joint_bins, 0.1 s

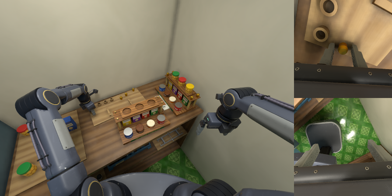R joints -22 -7 -23 120 -25 68 8, 310 -288 233, 0 0 -100, 0 -100 0, 110. L joints 23 53 2 65 -24 57 -49, 569 411 26, 0 0 -100, -64 -77 0, 38. Torso joints 532. Base. Head 1 46. Camera 53 1 726, 69 1 -73, 1 -100 0

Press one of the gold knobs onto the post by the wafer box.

128 128 128 128 128 128 128 255 128 128 128 128 128 128 128 0 128 128 128 128 128 128
